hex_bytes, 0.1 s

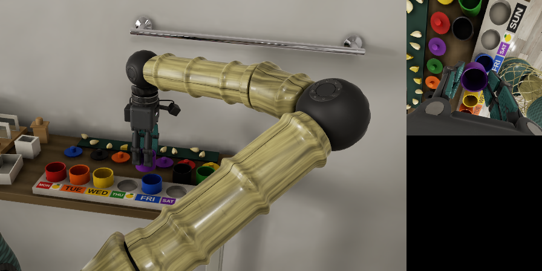R -120 600 964, -1 100 1, -14 1 -99, 51. Camera 714, 2 49 87, 100 -5 0

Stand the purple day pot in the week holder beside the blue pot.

8E983F815800800800937
